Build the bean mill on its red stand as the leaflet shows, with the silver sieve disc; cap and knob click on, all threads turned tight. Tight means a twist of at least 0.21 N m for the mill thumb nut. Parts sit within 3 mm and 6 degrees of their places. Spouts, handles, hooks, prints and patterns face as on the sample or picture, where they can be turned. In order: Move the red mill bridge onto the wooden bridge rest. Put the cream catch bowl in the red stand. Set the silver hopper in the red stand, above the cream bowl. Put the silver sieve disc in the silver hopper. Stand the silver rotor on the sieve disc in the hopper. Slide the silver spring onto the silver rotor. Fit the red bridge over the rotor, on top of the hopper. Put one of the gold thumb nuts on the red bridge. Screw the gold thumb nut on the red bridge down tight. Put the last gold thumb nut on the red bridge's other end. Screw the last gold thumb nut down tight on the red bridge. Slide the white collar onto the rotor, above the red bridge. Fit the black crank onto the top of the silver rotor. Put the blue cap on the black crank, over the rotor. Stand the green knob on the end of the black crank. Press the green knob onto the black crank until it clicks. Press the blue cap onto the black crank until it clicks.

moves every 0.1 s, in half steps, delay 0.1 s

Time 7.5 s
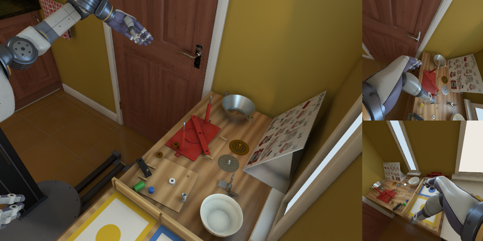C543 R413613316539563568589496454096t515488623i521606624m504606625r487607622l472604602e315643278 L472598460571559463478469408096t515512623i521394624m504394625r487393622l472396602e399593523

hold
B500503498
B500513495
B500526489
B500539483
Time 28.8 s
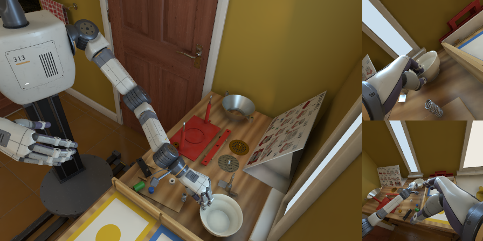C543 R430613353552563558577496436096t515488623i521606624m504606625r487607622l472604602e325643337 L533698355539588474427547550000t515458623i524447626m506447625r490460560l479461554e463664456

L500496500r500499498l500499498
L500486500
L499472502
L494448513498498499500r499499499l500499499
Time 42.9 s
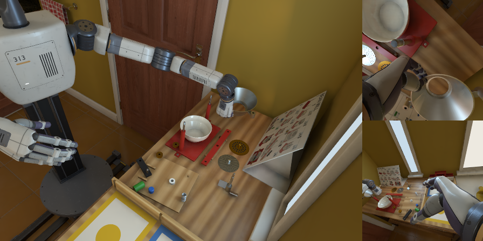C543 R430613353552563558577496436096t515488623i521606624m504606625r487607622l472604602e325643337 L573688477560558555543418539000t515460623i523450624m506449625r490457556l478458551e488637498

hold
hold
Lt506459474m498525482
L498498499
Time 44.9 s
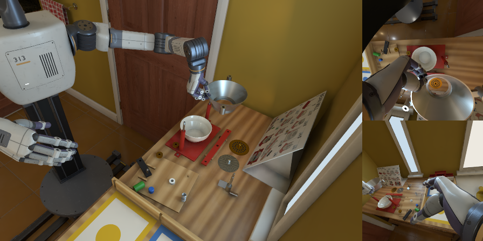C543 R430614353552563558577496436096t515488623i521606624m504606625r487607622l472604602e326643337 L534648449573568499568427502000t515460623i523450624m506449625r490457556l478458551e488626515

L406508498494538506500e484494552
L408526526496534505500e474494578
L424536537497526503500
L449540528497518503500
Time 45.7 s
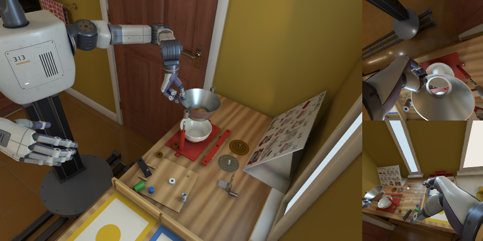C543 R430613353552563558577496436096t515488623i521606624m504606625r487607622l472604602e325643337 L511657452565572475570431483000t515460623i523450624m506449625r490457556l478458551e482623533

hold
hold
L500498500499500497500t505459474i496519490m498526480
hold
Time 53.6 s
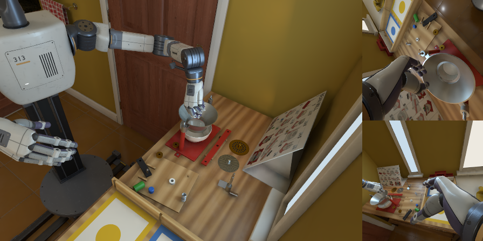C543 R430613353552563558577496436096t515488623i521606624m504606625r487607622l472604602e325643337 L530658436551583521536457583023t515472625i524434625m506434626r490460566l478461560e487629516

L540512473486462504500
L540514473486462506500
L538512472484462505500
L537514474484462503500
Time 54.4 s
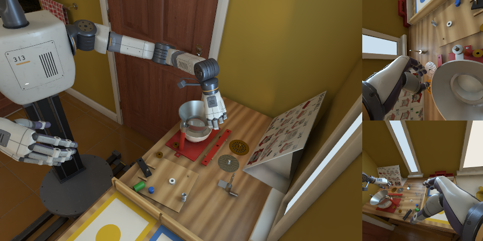C543 R430613353552563558577496436096t515488623i521606624m504606625r487607622l472604602e325643337 L544664426531591526489477597023t515472625i524434625m506434626r490460566l478461560e488634504

L532526478484464503500
L531528480484462503500
L529530480486462504500
L529534482486462506500
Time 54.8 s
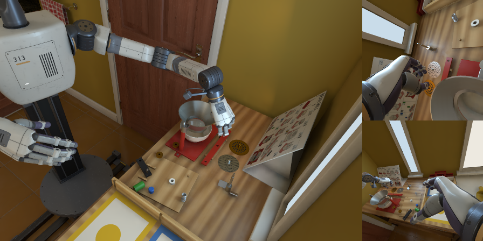C543 R430613353552563558577496436096t515488623i521606624m504606625r487607622l472604602e325643337 L551670421521595523464486592023t515472625i524434625m506434626r490460566l478461560e488637499

L529534482486462506500
L529534482484462503500
L527534481484462503500
L526534483486462504500
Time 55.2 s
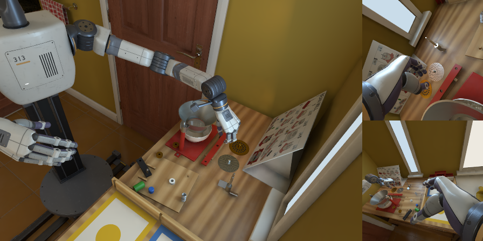C543 R430613353552563558577496436096t515488623i521606624m504606625r487607622l472604602e325643337 L556677417512598517441493581023t515472625i524434625m506434626r490460566l478461560e487640493

L528534484486462504500
L529536482486462504500
L526536483486462504500
L526536483486462504500
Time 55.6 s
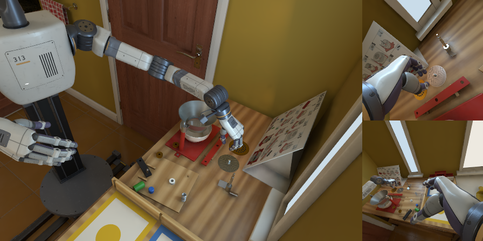C543 R430613353552563558577496436096t515488623i521606624m504606625r487607622l472604602e325643337 L561684413505599510422497562023t515472625i524434625m506434626r490460566l478461560e486642486

L526540485486464504500
L519544487489472503500
L513546492493482502500
L508536496496492501500
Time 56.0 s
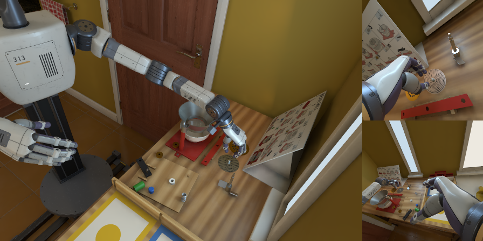C543 R430613353552563558577496436096t515488623i521606624m504606625r487607622l472604602e325643337 L566692410500600502410500544023t515472625i524434625m506434626r490460566l478461560e484643478

L504520499498496499500
L500506500
hold
L500500500500500500500
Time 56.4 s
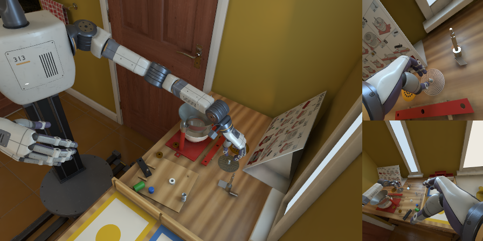C543 R430613353552563558577496436096t515488623i521606624m504606625r487607622l472604602e325643337 L566696410500600500409500541023t515472625i524434625m506434626r490460566l478461560e483645476

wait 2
L500516500
L500530500
L500538500
L500532500498500499500t500496500i500505500m500505500
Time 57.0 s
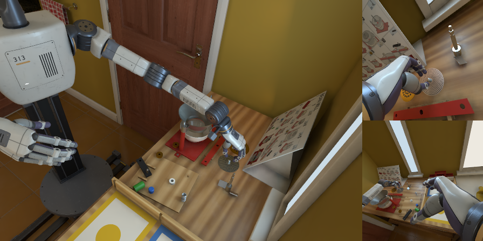C543 R430613353552563558577496436096t515488623i521606624m504606625r487607622l472604602e325643337 L566699410500600500409500541023t515472625i524434625m506434626r490460566l478461560e483645475

L499528502t500495499i500502500m500503499r501500499l501500499
L500520500t500496500i500504500m500504500r501500500l501500500
L500510500t500496499i500502499m500502499l500500499
Lt500501500i500501500m500501500l500500501
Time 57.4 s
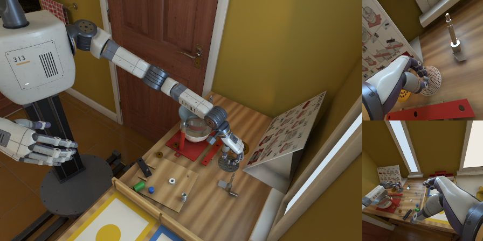C543 R430613353552563558577496436096t515488623i521606624m504606625r487607622l472604602e325643337 L566705410500600500409500541015t515468624i524438625m506438625r490460566l479461560e482647474

L500500500t500501500l500500501
Lt500497500i500504500m500504500l501500500
Lt500496500i500505500m500505500
Lt500496500i500505500m500505500
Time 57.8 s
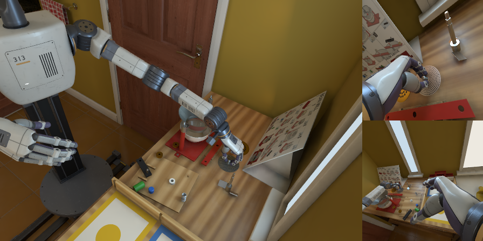C543 R430613353552563558577496436096t515488623i521606624m504606625r487607622l472604602e325643337 L566705410500600500409500541011t515466624i524440625m506441625r491460566l479461560e482647474

Lt500496500i500505500m500505500
Lt500501500i500505500m500503500
Lt500499499i500501499m500501499
Lt500493498i499502499m500502498r499500499l500500499
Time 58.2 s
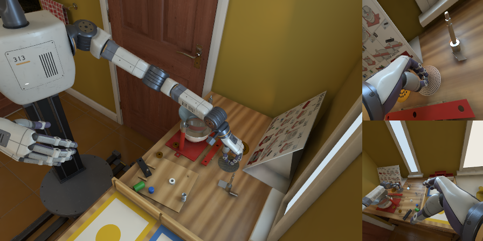C543 R430613353552563558577496436096t515488623i521606624m504606625r487607622l472604602e325643337 L566705410500600500409500541006t515466625i524445626m506445626r491460566l479461560e482647474

Lt501488496i499502498m500503498r499500497l500500497
Lt501488496i499504498m499505498
L500500500i499505498r500500497l501500497
Lr500500497
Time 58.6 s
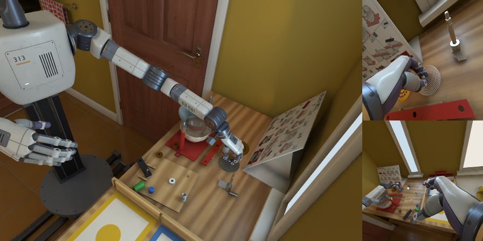C543 R430613353552563558577496436096t515488623i521606624m504606625r487607622l472604602e325643337 L566705410500600500409500541003t515463624i524444625m506444625r490460563l479461557e482647474

Lt501491497l501500498
Li498506498r500500497l500500498
hold
L500494500r500499497l500500498
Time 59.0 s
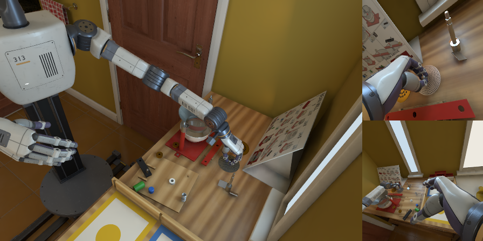C543 R430613353552563558577496436096t515488623i521606624m504606625r487607622l472604602e325643337 L566705410500600500409500541003t515462623i524444625m506445625r490460560l479461554e482647474

L500484500
L499464504e511486520
L496440507t500491497r500499498l500499499
L491416516
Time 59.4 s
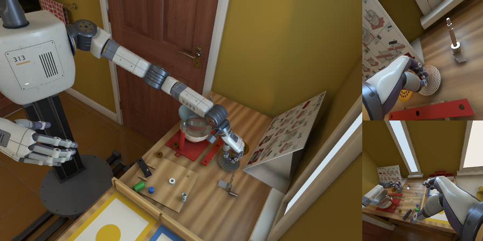C543 R430613353552563558577496436096t515488623i521606624m504606625r487607622l472604602e325643337 L566700410500600500409500541003t515462623i523444625m506445625r490459558l479461553e482646475

L483402526
L481396534r500499499l500499499
L480394536
L475398538
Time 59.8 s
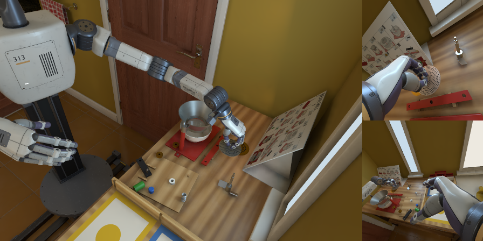C543 R430613353552563558577496436096t515488623i521606624m504606625r487607622l472604602e325643337 L563678416501600500409501541003t515462623i523444625m506445625r490458556l478459551e486642489

L467402544
L452420554
L436448564e497488591
L421474572e488492605
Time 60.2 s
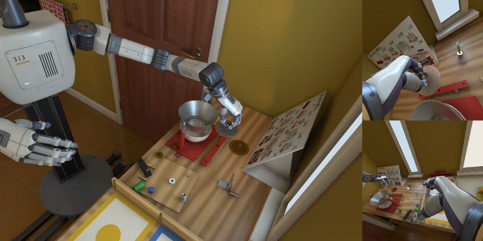C543 R430614353552562558577496436096t515488623i521606624m504606625r487607622l472604602e325643337 L554662427501600499409501541003t515462623i523444625m506445625r490458556l478459551e487638504

L416488574e481488609
L415502572
L416516568
L426534557
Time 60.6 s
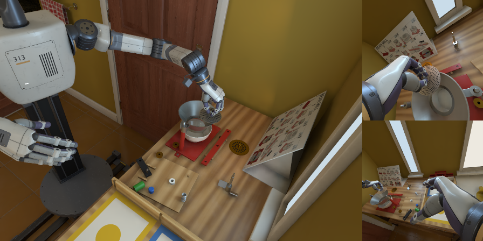C543 R430613353552563558577496436096t515488623i521606624m504606625r487607622l472604602e325643337 L539661440501600500409501541003t515462623i523444625m506445625r490458556l478459551e484636521

L448550538
L473560521
L491554508
L497540501
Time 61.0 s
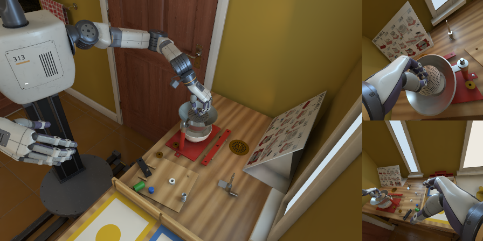C543 R430613353552563558577495436096t515488623i521606624m504606625r487607622l472604602e325643337 L530671447500600500409501541003t515462623i523444625m506445625r490458556l478459551e479633535

L500524500
L500510500
L500504500
hold
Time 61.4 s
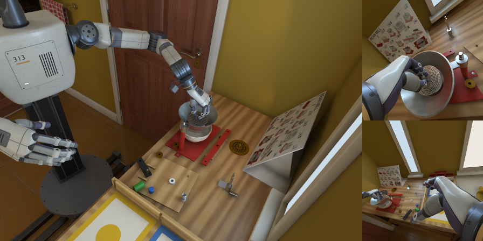C543 R430613353552563558577496436096t515488623i521606624m504606625r487607622l472604602e325643337 L530675447500600500409500541003t515462623i523444625m506445625r490458556l478459551e478634536

hold
hold
L497510501499500497500
L496522501495500494500
L496526501
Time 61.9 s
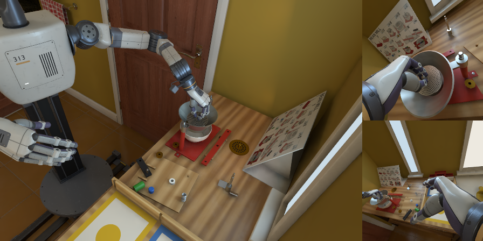C543 R430613353552563558577496436096t515488623i521606624m504606625r487607622l472604602e325643337 L530676447501600499409501541003t515462623i523444625m506445625r490458556l478459551e478634536

L497522501497500497500
L499518502499500497500
L499518502
L500516500
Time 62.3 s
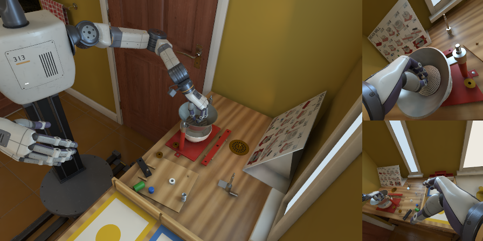C543 R430613353552563558577496436096t515488623i521606624m504606625r487607622l472604602e325643337 L529681447503600497409504541003t515462623i523444625m506445625r490458556l478459551e477634538

L500516500t500492498i499507498r499499500l500499500
L500512500
hold
hold
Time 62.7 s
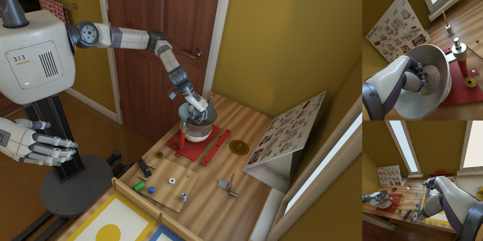C543 R430613353552563558577496436096t515488623i521606624m504606625r487607622l472604602e325643337 L529684447503600497409504541003t514463624i524445625m506445625r490457556l478458551e477635537

L500500500t500493498i499505498m500503499
Lt500498499i500501499m500501499
Lt500501500i500499500m500499500
Lt500503500i500497500m500497500
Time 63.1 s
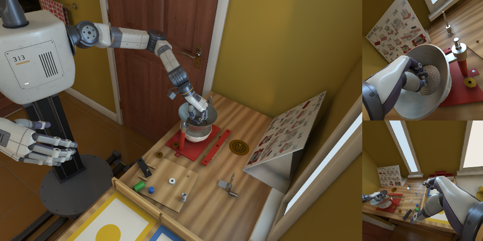C543 R430613353552563558577496436096t515488623i521606624m504606625r487607622l472604602e325643337 L529683447503600497409504541003t514463624i524445625m506445625r489457556l478458551e477635537

Lt500505500i500495500m500495500
Lt501507500i500492500m500492500r500502503l501502503
Lt501504500r500501503l500501503
Li500497500r500502507l500501504
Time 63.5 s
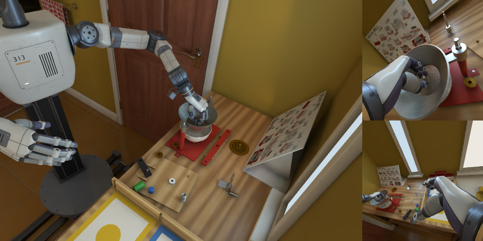C543 R430613353552563558577496436096t515488623i521606624m504606625r487607622l472604602e325643337 L529683447503600497409504541014t514468624i524439625m506440625r490458557l478458552e477635537

L498486499m501499500r500500504
L498466499r500500504l501502504
L506440500r500500502
L519422500r500500502l501501503
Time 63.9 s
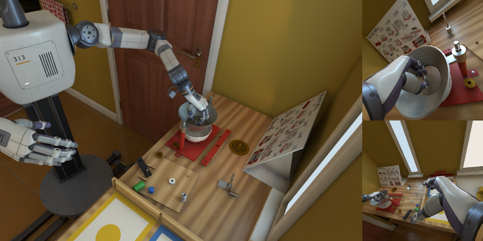C543 R430613353552563558577496436096t515488623i521606624m504606625r487607622l472604602e325643337 L529681447503600497409504541019t515470624i524436625m506436625r490459563l478460556e477634538

L526418498r500500502
L528432496
L522452496r500501501
L515472498
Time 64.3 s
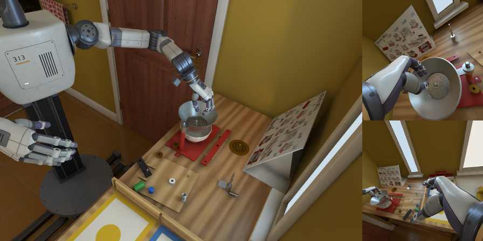C543 R430613353552563558577496436096t515488623i521606624m504606625r487607622l472604602e325643337 L534664447503600497409504541019t515470624i524436625m506436625r490459566l478461559e479632534

L506488500
L502496501
hold
hold
B500500496
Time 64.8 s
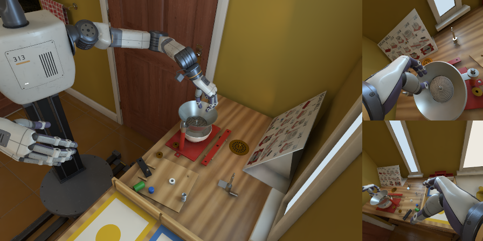C543 R430613353552563558577496436096t515488623i521606624m504606625r487607622l472604602e325643337 L535662446503600497409504541019t515470624i524436625m506436625r490460566l479461559e480632533

B500500485
B500500469
B500500453
B500500439
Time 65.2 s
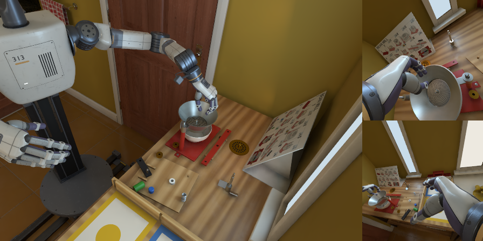C543 R425613351554563556574496433096t515488623i521606624m504606625r487607622l472604602e320643338 L534662439503600497411504545019t515470624i524436625m506436625r490460566l479461559e482632528

L499498497 B500500431
B500500428
B500500428
B500500434
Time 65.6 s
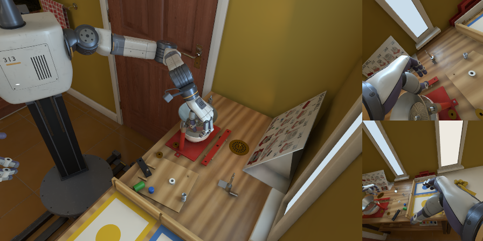C543 R401613339564563545561496421096t515488623i521606624m504606625r487607622l472604602e296643347 L525662405503600497421504561019t515470624i524436625m506436625r490460566l479461559e491633503

B500500444
B500500457
B500500472
hold
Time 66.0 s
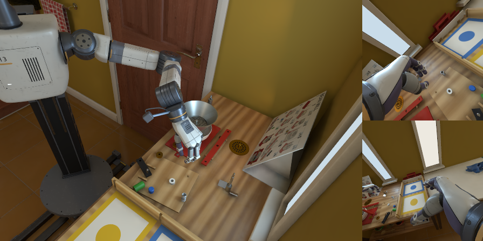C543 R379613333570562534546495412096t515488623i521606624m504606625r487607622l472604602e277643358 L512662377502600496432504573019t515470624i524436625m506436625r490460566l479461559e495633479

hold
hold
hold
hold
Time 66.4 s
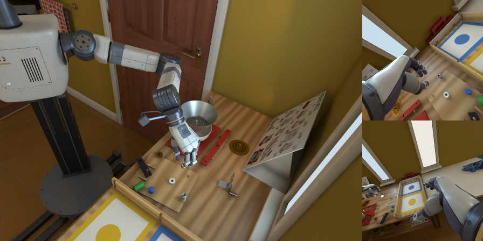C543 R377613333571563532545496411096t515488623i521606624m504606625r487607622l472604602e274643360 L511662375502600496433504574019t515470624i524436625m506436625r490460566l479461559e495633476

L503500499500498500500t500501500i500499500m500499500
L525504501500488500500
L551510503502478501500
L572516504501470503500
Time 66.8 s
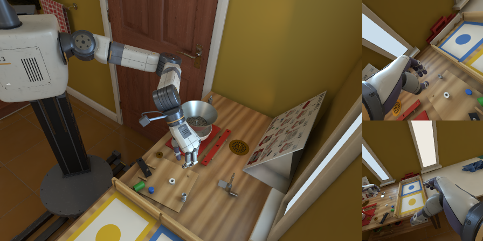C543 R376613332571563532545496411096t515488623i521606624m504606625r487607622l472604602e275643360 L512662375502600496431504572020t515471624i524435625m507435625r490460566l479461559e495633476

L579516503501466503500
L580516504502464501500
L579516503502464501500
L580516504502464501500
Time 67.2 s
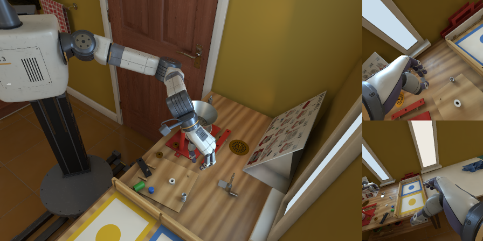C543 R377613332571563532545496411096t515488623i521606624m504606625r487607622l472604602e274643360 L528665375501600498417502555021t515471624i524435625m507435625r490460566l479461559e495635471

L580516504502464501500
L580516504502464501500
L581514502500464500500
L583516503500464500500
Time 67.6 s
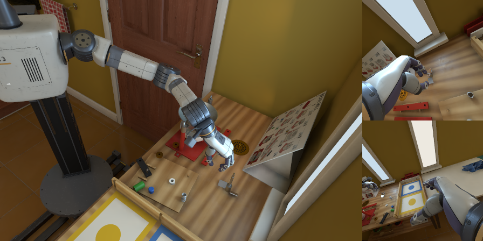C543 R377613332571563532545496411096t515488623i521606624m504606625r487607622l472604602e274643360 L544668376500600499406501533021t515471624i524435625m507435625r490460566l479461559e493638462

L577520503502466501500
L554530502503476499500
L529536501501486498500
L512530502
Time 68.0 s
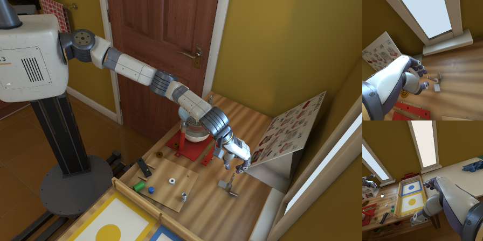C543 R377613332571563532545496411096t515488623i521606624m504606625r487607622l472604602e274643360 L558673377499600500401499511021t515471624i524435625m507435625r490460566l479461559e491638450

L504516501
hold
hold
hold
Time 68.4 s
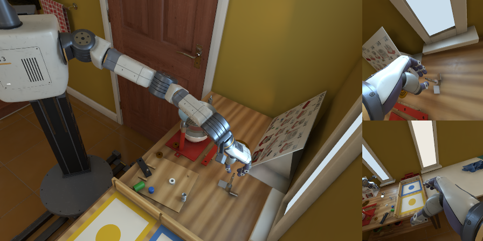C543 R377613332571563532545495411096t515488623i521606624m504606625r487607622l472604602e274643360 L560677377500600500400500509021t515471624i524435625m507435625r490460566l479461559e491639449

hold
L502500501
hold
L500500500
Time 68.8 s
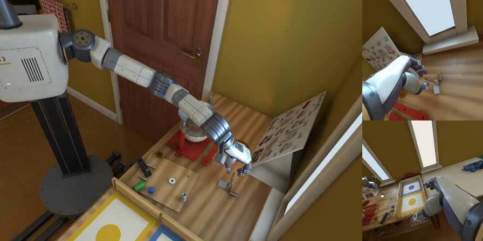C543 R376613332571563532545496411096t515488623i521606624m504606625r487607622l472604602e274643360 L560677377500600500400500509021t515471624i524435625m507435625r490460566l479461559e491639449

L500510500500498500500
L503528503
L505542504
L506546502
